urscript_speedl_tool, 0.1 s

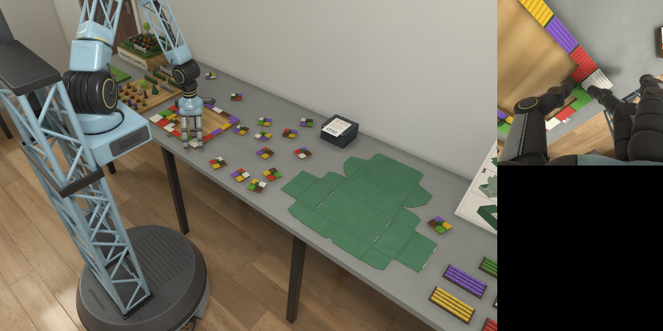R -257 945 1301, 0 100 0, 4 0 -100, 28, tips 0 -28 176, 30 110 169, 0 23 178, -30 107 170. Base. Camera 999, -2 66 75, 100 2 0

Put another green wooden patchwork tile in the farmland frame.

speedl(in_tool([0.086, 0.042, -0.042, 0.00, 0.00, -0.43]), a=5)
rq_move(197)
set_thumb([0.000, 0.000, 0.000])
set_index([0.000, 0.014, -0.005])
set_middle([0.000, 0.000, 0.000])
set_ring([0.000, 0.067, -0.050])
set_base([0.000, 0.000, 0.00])
